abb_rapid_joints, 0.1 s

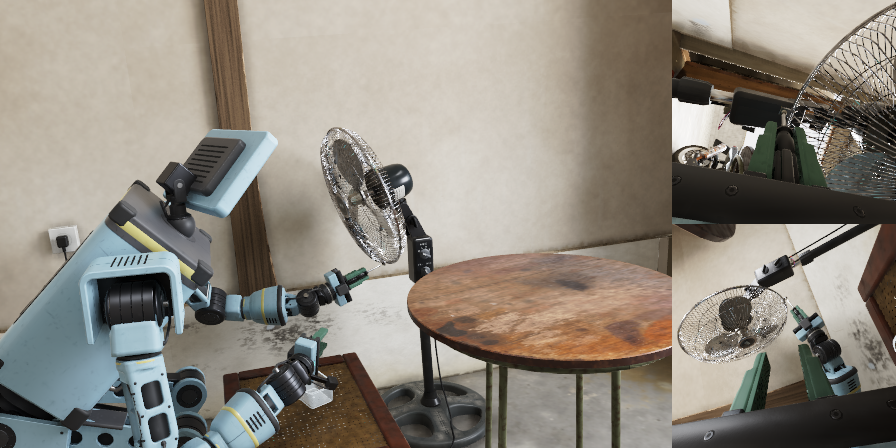R joints 45 16 -23 117 -100 29 -140, 546 -23 540, 57 82 9, -10 18 -98, 32. L joints 66 31 -21 83 -90 -27 36, 767 389 554, 95 15 28, -29 5 96, 17. Torso joints 54. Camera 333 -1392 1176, 19 95 -24, 97 -21 -8
T_ROB_R: MoveAbsJ [44.8,16.1,-23.2,117.4,-99.6,28.5,-139.6], vmax, fine, tool0;
T_ROB_R: g_MoveTo 32.3;
T_ROB_L: MoveAbsJ [65.9,31.2,-21.1,83.1,-89.6,-27.3,36.2], vmax, fine, tool0;
T_ROB_L: g_MoveTo 17.4;
Set_torso [53.8];

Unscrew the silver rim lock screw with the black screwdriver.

T_ROB_L: MoveAbsJ [66.5,32.0,-22.7,82.8,-89.5,-28.9,8.2], vmax, fine, tool0;
T_ROB_L: g_MoveTo 0.4;
